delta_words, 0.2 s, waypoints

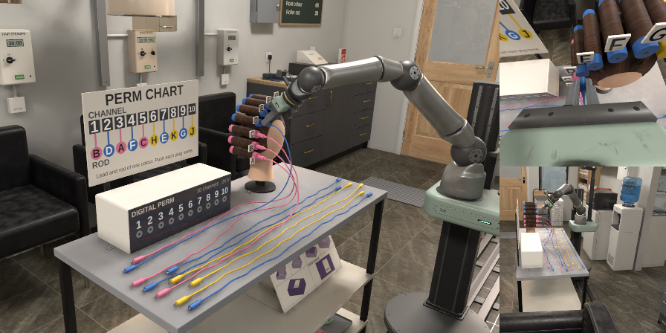R 72 341 1486, -55 71 45, 63 0 77, 12. Base. Camera 1429, 1 32 95, 100 -4 0

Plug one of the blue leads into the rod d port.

R left 9 away 8 tipaway 0 close 11 B500500500
